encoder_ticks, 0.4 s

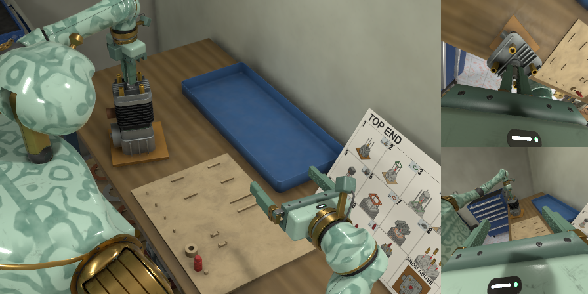R joints 25 51 5 122 -77 73 -57, 424 -200 389, 24 97 -7, 97 -24 -9, 110. L joints 81 63 -59 80 127 -131 -115, 513 471 234, 0 0 -100, 7 -100 0, 10. Torso joints 312. Base. Camera -153 -722 1109, 49 60 -64, 77 -64 -1
2335,2626,2108,3436,1177,2879,1401,110,2974,2765,1376,2957,3493,557,745,10,312,0,0,2048

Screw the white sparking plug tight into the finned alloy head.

2336,2626,2107,3435,1177,2879,1400,110,2970,2762,1384,2955,3496,550,709,7,312,0,0,2048
